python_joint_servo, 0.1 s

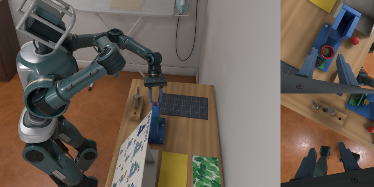R joints 122 4 -97 110 -76 70 -99, 325 91 306, 23 15 -96, 42 -91 -4, 45. L joints 86 19 -87 77 -81 70 -34, 528 -15 194, 1 -41 -91, -100 -1 0, 39. Torso joints 391. Base. Camera 297 -1214 1173, 10 79 -61, 99 -12 1
right.servo_j([2.137, 0.071, -1.694, 1.927, -1.327, 1.221, -1.735])
right.gripper.move(0.045)
left.servo_j([1.492, 0.337, -1.521, 1.342, -1.418, 1.217, -0.594])
left.gripper.move(0.039)
torso.move(0.391)
base.move(0.000, 0.000, 0.000)

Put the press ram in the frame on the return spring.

right.servo_j([2.145, 0.074, -1.682, 1.919, -1.313, 1.233, -1.744])
left.servo_j([1.562, 0.405, -1.547, 1.393, -1.363, 1.222, -0.562])
torso.move(0.385)
